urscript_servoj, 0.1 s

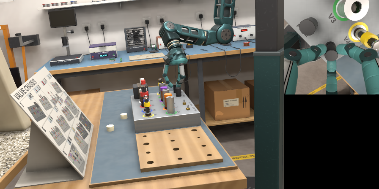R joints -50 1 107 41 -108 87, 225 278 99, 6 8 -100, 90 -44 2, 21, tips 0 -19 153, 16 9 153, -17 10 153. Torso joints 831. Base. Camera -509 1491 452, 59 -77 -26, -81 -58 -10
servoj([-0.8678, 0.0142, 1.8647, 0.7206, -1.8909, 1.5179])
rq_move(218)
set_thumb([0.000, -0.019, 0.153])
set_index([0.016, 0.009, 0.153])
set_middle([-0.017, 0.010, 0.153])
set_torso([0.831])
set_base([0.000, 0.000, 0.0000])

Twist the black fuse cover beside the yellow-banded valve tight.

servoj([-0.8632, -0.0560, 1.9337, 0.6975, -1.6570, 1.8137])
rq_move(245)
set_thumb([0.000, -0.016, 0.152])
set_index([0.012, 0.007, 0.151])
set_middle([-0.011, 0.007, 0.150])
set_base([0.000, 0.000, -0.0005])
